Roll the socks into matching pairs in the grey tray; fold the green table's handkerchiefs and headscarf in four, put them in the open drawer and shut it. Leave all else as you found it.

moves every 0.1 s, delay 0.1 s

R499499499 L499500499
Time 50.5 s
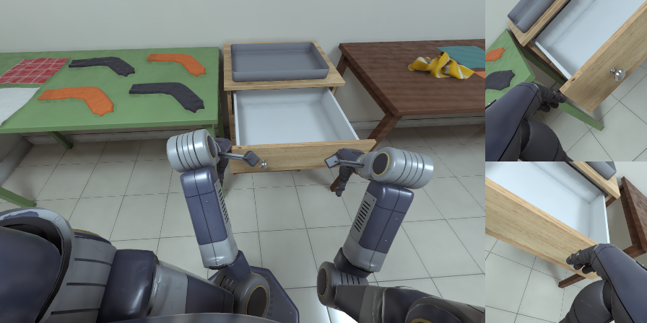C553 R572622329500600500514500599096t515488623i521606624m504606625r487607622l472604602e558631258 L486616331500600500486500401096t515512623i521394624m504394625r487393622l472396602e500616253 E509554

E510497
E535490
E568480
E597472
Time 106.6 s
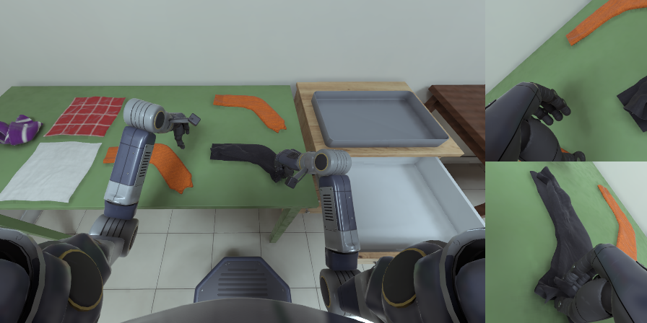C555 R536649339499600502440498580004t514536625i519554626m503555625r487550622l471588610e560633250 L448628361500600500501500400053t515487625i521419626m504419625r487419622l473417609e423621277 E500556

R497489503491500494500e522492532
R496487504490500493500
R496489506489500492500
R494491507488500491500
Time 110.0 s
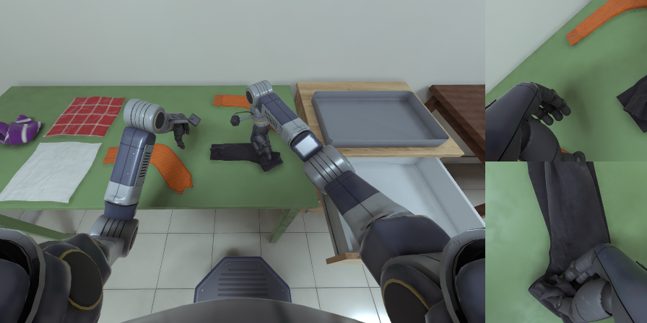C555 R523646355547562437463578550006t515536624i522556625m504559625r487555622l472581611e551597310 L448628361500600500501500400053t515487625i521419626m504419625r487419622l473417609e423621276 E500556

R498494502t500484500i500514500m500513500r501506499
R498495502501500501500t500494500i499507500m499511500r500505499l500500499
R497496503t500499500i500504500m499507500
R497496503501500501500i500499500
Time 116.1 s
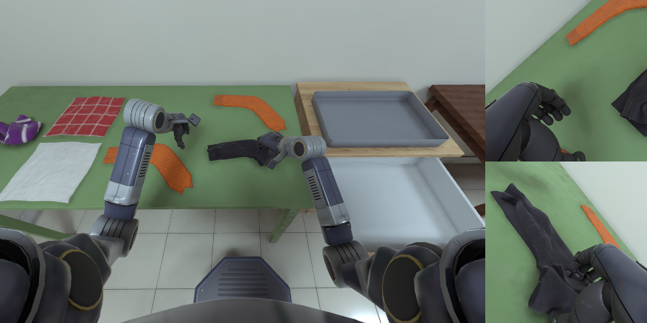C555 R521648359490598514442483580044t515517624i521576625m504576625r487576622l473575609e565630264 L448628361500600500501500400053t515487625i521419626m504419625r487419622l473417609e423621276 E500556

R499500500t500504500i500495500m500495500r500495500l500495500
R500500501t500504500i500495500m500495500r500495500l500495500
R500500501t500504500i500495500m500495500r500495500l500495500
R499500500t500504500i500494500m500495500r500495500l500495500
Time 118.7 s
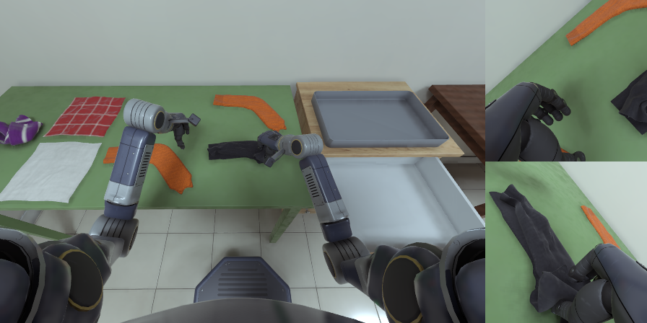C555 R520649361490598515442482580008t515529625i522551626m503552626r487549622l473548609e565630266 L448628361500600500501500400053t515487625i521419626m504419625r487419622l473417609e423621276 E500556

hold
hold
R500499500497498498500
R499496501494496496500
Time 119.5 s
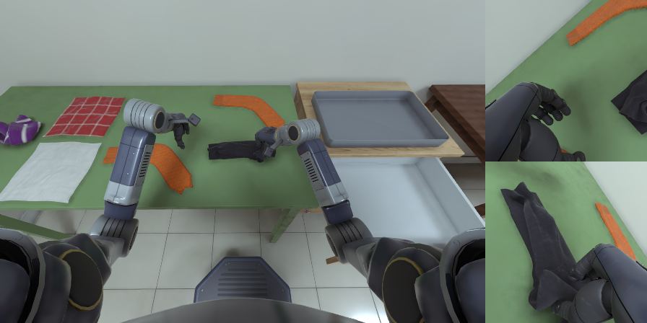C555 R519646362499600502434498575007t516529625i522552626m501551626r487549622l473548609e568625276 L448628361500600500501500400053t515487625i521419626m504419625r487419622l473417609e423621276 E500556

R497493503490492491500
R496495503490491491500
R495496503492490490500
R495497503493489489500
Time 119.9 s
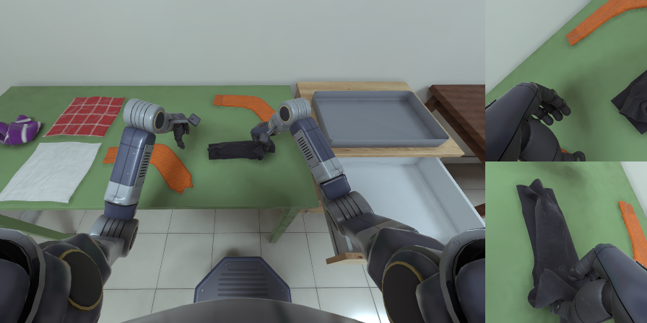C555 R518644363514598488426518564007t517529626i522551626m501550625r487548622l473548609e568617290 L448628361500600500501500400053t515487625i521419626m504419625r487419622l473417609e423621276 E500556

R495497503493489489500
R495498504493488489500t503541482
R494498503493488488500
R494499503493488488500
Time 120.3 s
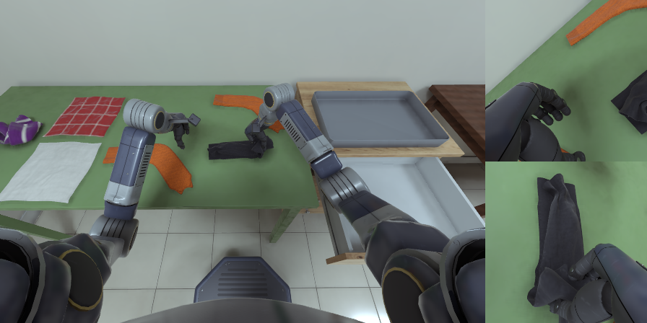C555 R517643365534592482420538547007t518529626i522551626m502550625r487548621l473548609e564608302 L448628361500600500501500400053t515487625i521419626m504419625r487419622l473417609e423621276 E500556

R493499503493488488500
R493500502494488488500
R494501501495488488500
R494501500497489488500
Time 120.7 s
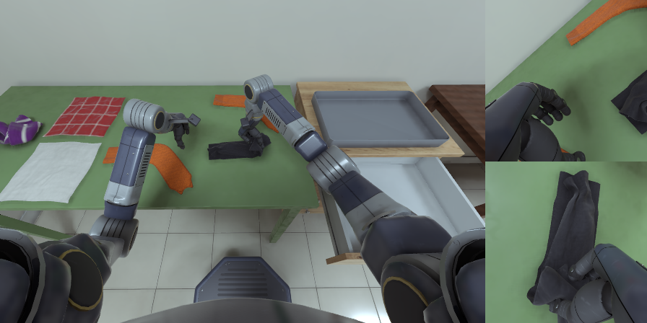C555 R514643366554582481423557527006t518529626i522551626m502549625r487547621l473548609e554597310 L448628361500600500501500400053t515487625i521419626m504419625r487419622l473417609e423621276 E500556

R494501500498489488500
R495503500498489488500t501541482
R496504500498490488500
R496503499498491489500
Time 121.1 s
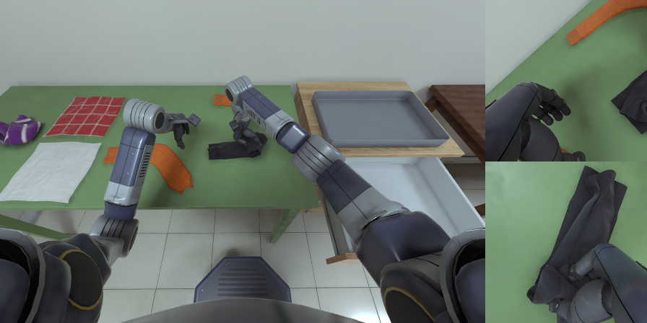C555 R512644367571570489432572513006t519529626i522551626m502549625r487547621l473548609e544590313 L448628361500600500501500400053t515487625i521419626m504419625r487419622l473417609e423621276 E500556

R496503499499491490500
R497504499499492491500
R497503498499493492500
R498502498499493493500
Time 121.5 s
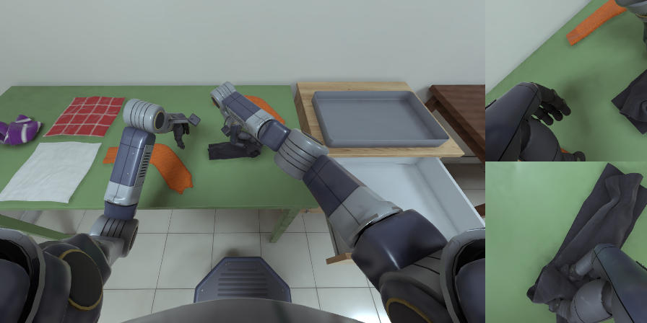C555 R511645368582558497442582503006t519529626i522551626m502549625r487547621l473548609e533585313 L448628361500600500501500400053t515487625i521419626m504419625r487419622l473417609e423621276 E500556

R499501499500496495500
hold
R501499498500500500500
hold
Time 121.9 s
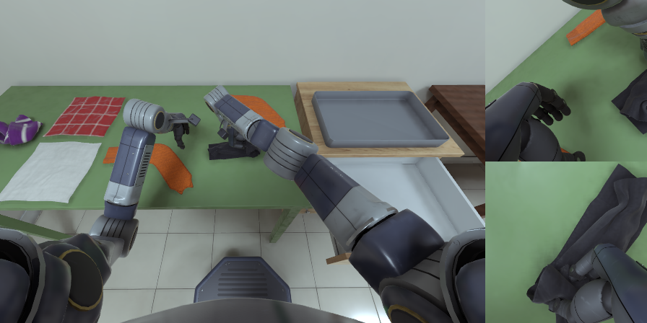C555 R510646368585553501447585500006t519530626i522551626m502549625r487547621l473548609e527583311 L448628361500600500501500400053t515487625i521419626m504419625r487419622l473417609e423621276 E500556

hold
hold
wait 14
R502499498
R503499497 B501501500
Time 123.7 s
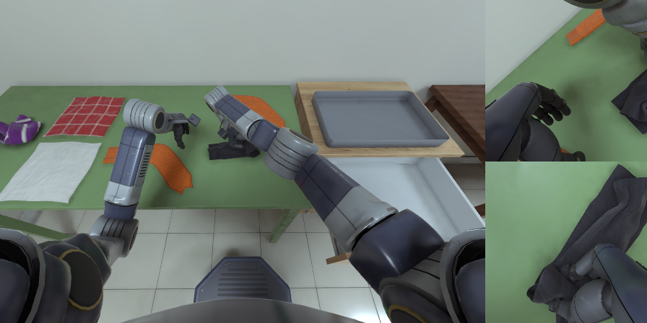C555 R510646368585553501447585500006t519530626i522551626m502549625r487547621l473548609e527583311 L448628361500600500501500400053t515487625i521419626m504419625r487419622l473417609e423621276 E500556

R505500496 B502503500
R505500495 B503504500
R506499495 B504505500
R507499494 B505506500
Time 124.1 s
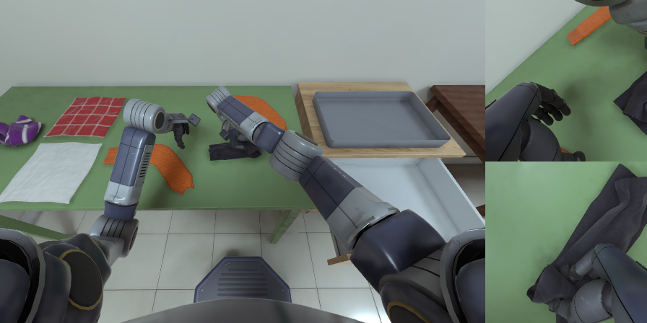C555 R512646367585553501447585500006t519530626i522551626m502549625r487547621l473548609e530585312 L448628361500600500501500400053t515487625i521419626m504419625r487419622l473417609e423621276 E500556

R509500493 B505507500
R510499492 B506508500
R510499492 B506509500
R510499491 B507510500
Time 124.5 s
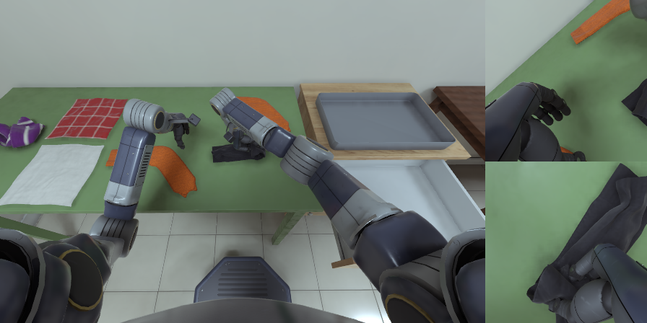C555 R515646364585553501447585500006t519530626i522551626m502549625r487547621l473548609e537590312 L448628361500600500501500400053t515487625i521419626m504419625r487419622l473417609e423621276 E500556

R511500490e517507500 B508511500
R513499491 B509512500
R513500491 B509512500
R513499490 B509512500
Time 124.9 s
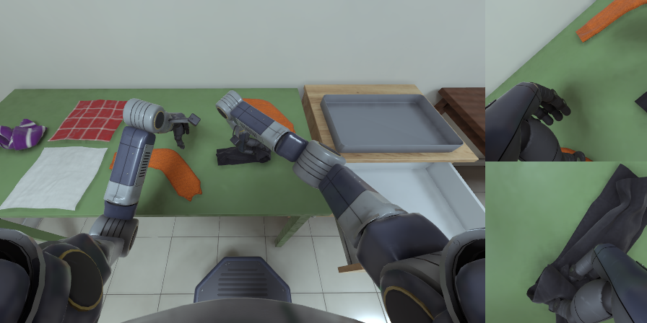C555 R520646361585553501447585500006t519530626i522551626m502549625r487547621l473548609e546594311 L448628361500600500501500400053t515487625i521419626m504419625r487419622l473417609e423621276 E500556

R514499489 B509512501
R514499489 L501499498 B509513501
R514500489 B509513500
R513500490 B509513500
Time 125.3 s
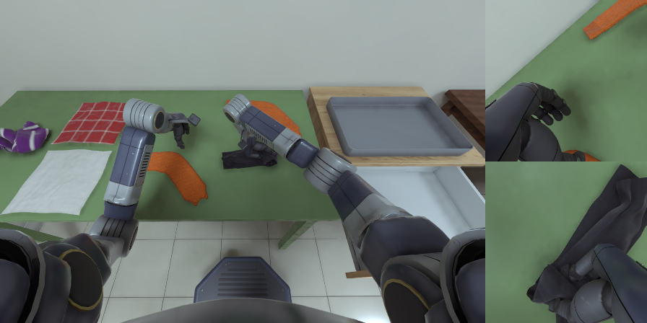C555 R526646356585553501447585500006t519530626i522551626m502549625r487547621l473548609e553598309 L448628361500600500501500400053t515487625i521419626m504419625r487419622l473417609e423621276 E500556

R513499489 B510513500
R513499490 B510513500
R513500490 B509512500
R513500490 B508512500
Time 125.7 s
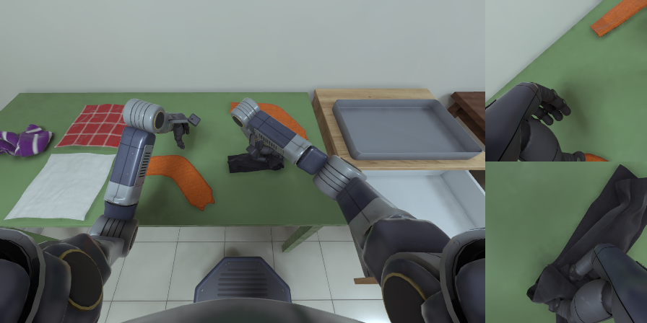C555 R532646352585553501447585500006t519530626i522551626m502549625r487547621l473548609e560602306 L448628361500600500501500400053t515487625i521419626m504419625r487419622l473417609e423621276 E500556

R512499490 B508511500
R511499491 B508511500
R511500492 B508510500
R510499493 B507509500
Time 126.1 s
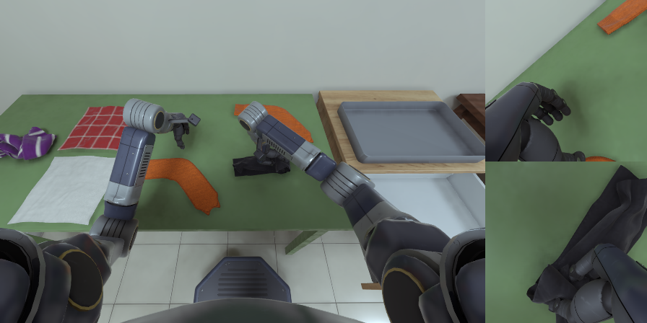C555 R537646349585553501447585500006t519530626i522551626m502549625r487547621l473548609e565605303 L448628361500600500501500400053t515487625i521419626m504419625r487419622l473417609e423621276 E500556

R508499493 B506508500
R508500493 B505507500
R507499494 B504506500
R506499496 B504505500
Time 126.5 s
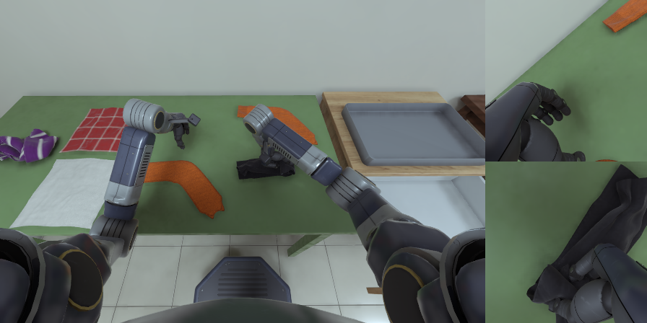C555 R541646346585553501447585500006t519530626i522551626m502549625r487547621l473548609e569607301 L448628361500600500501500400053t515487625i521419626m504419625r487419622l473417609e423621276 E500556

R504500496 B503504500
R503500497 B502503500
hold
hold
